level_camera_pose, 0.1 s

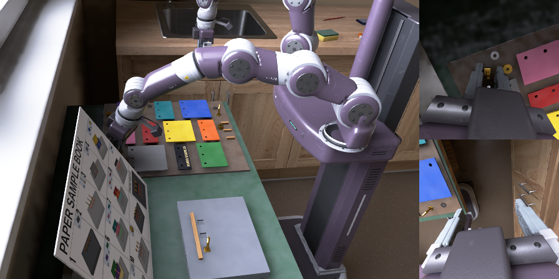R 27 615 1387, 0 100 0, -19 0 98, 94. L -218 706 895, -33 94 11, 32 0 95, 25. Base. Camera 1555, 5 59 81, 100 -8 0
R507654597500600500481500598094 L445677474467594511532500595025 B500500500

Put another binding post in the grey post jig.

L445676474467594511532500595000
